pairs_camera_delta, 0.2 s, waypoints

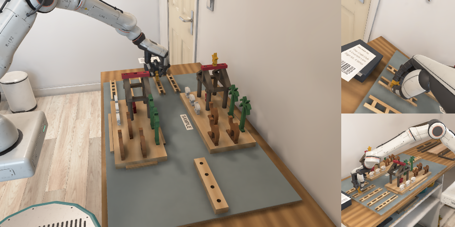R -70 -208 1353, 1 84 55, 97 -13 19, 10, tips 22 51 177, 34 83 178, 9 82 178, -14 57 94, -31 55 85. Base. Camera 630, -1 -84 -54

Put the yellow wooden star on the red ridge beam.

position x=+0 y=+0 z=+1 grip=-10 thumb thumb_x=-1 thumb_y=+3 thumb_z=+0 index index_x=+0 index_y=-1 index_z=+0 middle middle_x=+0 middle_y=-2 middle_z=-1 ring ring_x=+0 ring_y=+0 ring_z=+1 little little_x=+0 little_y=+0 little_z=+0 | base forward=+0 left=+0 turn_left=+0.0
